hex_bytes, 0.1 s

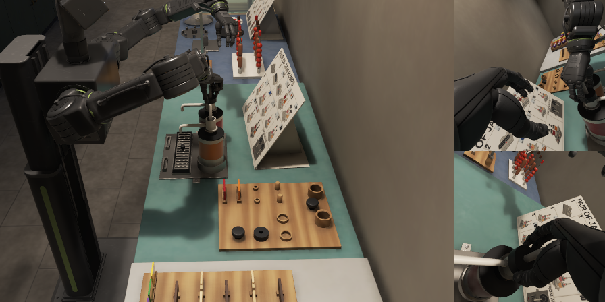R -62 756 1373, 5 100 2, 49 -4 87, 36, tips 11 12 105, 20 61 105, 5 61 106, -8 36 47, -18 35 43. L -13 622 1514, 0 92 -39, -51 34 79, 54, tips 13 -6 105, 20 -73 105, 6 -73 105, -8 -34 55, -18 -33 50. Base. Camera 957, 0 58 81, 100 1 0

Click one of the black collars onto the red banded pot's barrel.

8008008008027FE80EBDD7EF7F47FF800800800800800800800800800800800800800800800800800800534800800800800800800800800800800800800800800800800800800
